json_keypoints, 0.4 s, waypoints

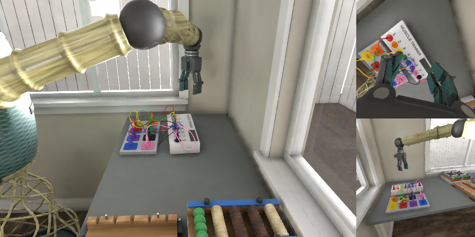R 844 17 239, -4 -2 -100, 39 -92 0, 70. Camera 391 -962 574, 34 85 -41, 93 -38 -2
{"arm": {"points": [849.0, 19.2, 358.8, 826.1, 58.4, 238.9, 861.3, -24.8, 239.0]}}

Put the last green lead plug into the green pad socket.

{"arm": {"points": [855.2, 10.2, 348.0, 837.2, 51.6, 227.9, 872.5, -31.6, 228.0]}}
